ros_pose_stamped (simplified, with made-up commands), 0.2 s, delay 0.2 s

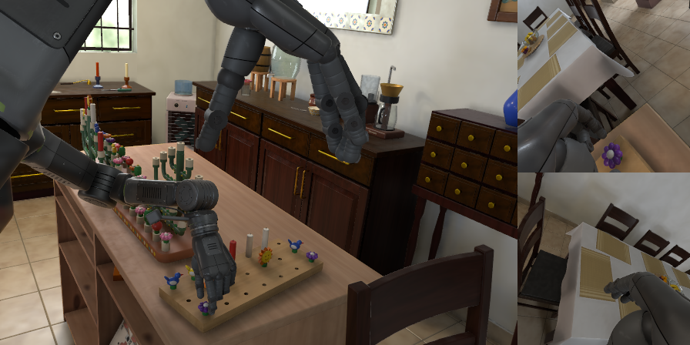R 440 -321 534, 0 0 -100, 100 0 0, 96, tips 15 -12 123, 21 106 124, 4 106 125, -13 107 122, -28 104 102. L 429 109 60, 0 0 -100, -33 94 0, 27, tips 15 -18 124, 15 -76 126, 6 -43 74, -10 -40 66, -21 -39 60. Base. Camera 352 -688 637, 19 92 -34, 98 -17 8
right_pose: {position: {x: 0.4399, y: -0.3209, z: 0.5337}, orientation: {x: -0.707, y: -0.707, z: 0.002, w: 0.001}}
right_gripper: {position: 0.0960}
right_thumb: {thumb_x: 0.0150, thumb_y: -0.0120, thumb_z: 0.1231}
right_index: {index_x: 0.0211, index_y: 0.1056, index_z: 0.1242}
right_middle: {middle_x: 0.0040, middle_y: 0.1063, middle_z: 0.1253}
right_ring: {ring_x: -0.0125, ring_y: 0.1067, ring_z: 0.1216}
right_little: {little_x: -0.0281, little_y: 0.1043, little_z: 0.1022}
left_pose: {position: {x: 0.4286, y: 0.1089, z: 0.0599}, orientation: {x: -0.168, y: 0.986, z: 0.001, w: 0.001}}
left_gripper: {position: 0.0267}
left_thumb: {thumb_x: 0.0148, thumb_y: -0.0180, thumb_z: 0.1242}
left_index: {index_x: 0.0151, index_y: -0.0760, index_z: 0.1256}
left_middle: {middle_x: 0.0059, middle_y: -0.0433, middle_z: 0.0739}
left_ring: {ring_x: -0.0098, ring_y: -0.0400, ring_z: 0.0660}
left_little: {little_x: -0.0211, little_y: -0.0390, little_z: 0.0597}
base: {forward: 0.0000, left: 0.0000, turn_left: 0.000}

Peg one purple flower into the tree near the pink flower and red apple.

right_pose: {position: {x: 0.4400, y: -0.3209, z: 0.5337}, orientation: {x: -0.707, y: -0.707, z: 0.002, w: 0.001}}
left_pose: {position: {x: 0.4287, y: 0.1091, z: 0.0484}, orientation: {x: -0.168, y: 0.986, z: 0.001, w: 0.001}}
left_gripper: {position: 0.0192}
left_thumb: {thumb_x: 0.0148, thumb_y: -0.0230, thumb_z: 0.1242}
left_index: {index_x: 0.0151, index_y: -0.0700, index_z: 0.1256}
left_middle: {middle_x: 0.0059, middle_y: -0.0435, middle_z: 0.0736}
left_ring: {ring_x: -0.0099, ring_y: -0.0400, ring_z: 0.0660}
left_little: {little_x: -0.0216, little_y: -0.0389, little_z: 0.0598}
base: {forward: -0.0001, left: 0.0001, turn_left: 0.000}
